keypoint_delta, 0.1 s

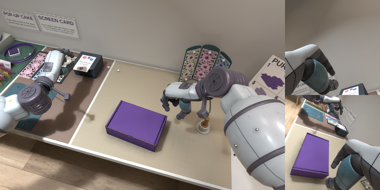R 133 598 415, 0 100 1, -75 0 67, 18, tips 21 31 153, 23 84 155, 9 55 93. L -295 572 656, 18 57 80, 4 81 -59, 5, tips 22 -40 153, 24 -76 155, 9 -54 93. Base. Camera 745, 2 77 63, 100 -3 0

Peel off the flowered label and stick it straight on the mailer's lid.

R500500500497500504504500498t500501500i500500500m499500500 L499529494500511492499490508t500510500i499491500m500500500 B500500500
